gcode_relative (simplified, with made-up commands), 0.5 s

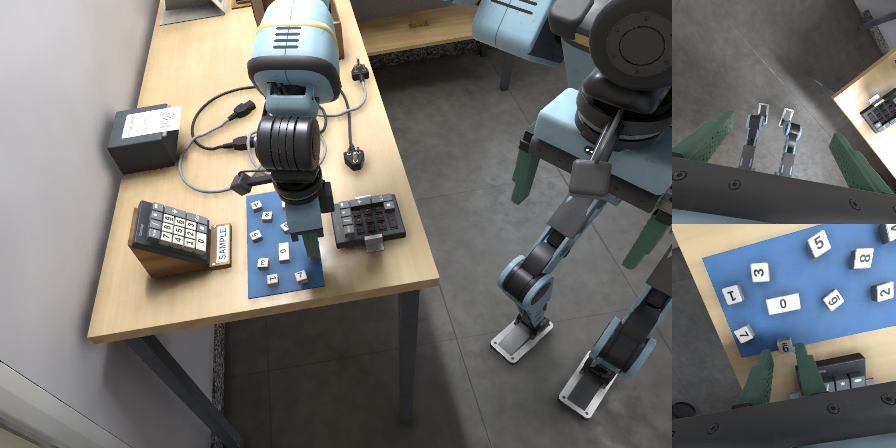R 537 -318 45, 0 0 -100, -58 -82 0, 26. L 432 13 271, 0 0 -100, 0 -100 0, 110. Base. Camera 787 105 663, -37 -52 -77, -73 68 -10

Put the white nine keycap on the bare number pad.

T1 G91 G1 X-1.5 Y-1.1 Z-19.3 A0.1 B0.0 C-0.5 S26.1
